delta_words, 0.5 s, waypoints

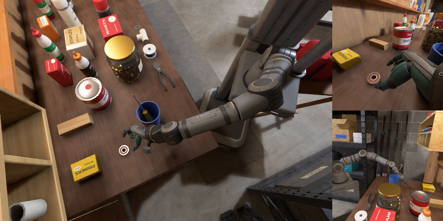R -175 688 131, -54 73 -42, -63 -1 78, 38, tips 13 5 105, 13 74 106, 5 37 62. Camera 743, -4 93 36, 100 4 0

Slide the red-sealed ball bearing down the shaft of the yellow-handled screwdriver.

R down 6 tipnear 1 cw 1 open 1t500500500i500500500m500500500
